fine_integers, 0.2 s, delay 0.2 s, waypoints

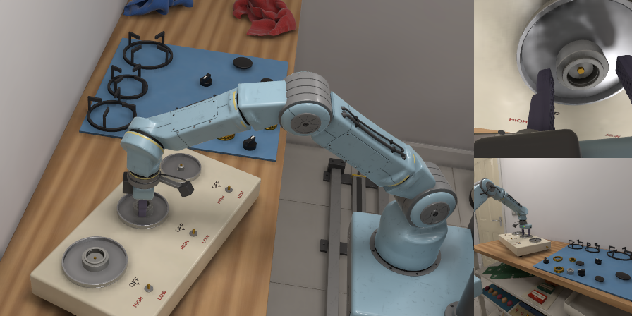R 661 113 104, 2 0 -100, 18 -98 1, 53. Base. Camera 421 1277 1252, 3 -77 -64, -99 -12 9
66083,11349,10415,31239,2825,337,5259,0,0,0

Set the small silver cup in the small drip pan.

65438,9776,12515,31213,2849,196,5259,-1,54,0
